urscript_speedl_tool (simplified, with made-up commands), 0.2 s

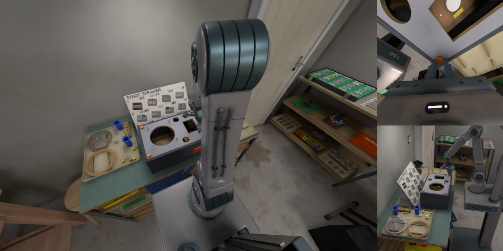R 102 570 417, 27 96 -5, 20 -1 98, 17. Base. Camera 1600, 0 77 64, 100 0 0

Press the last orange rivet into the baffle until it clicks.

speedl(in_tool([0.002, 0.000, 0.015, 0.00, 0.00, 0.00]), a=5)
rq_move(255)
set_base([0.000, 0.000, 0.00])
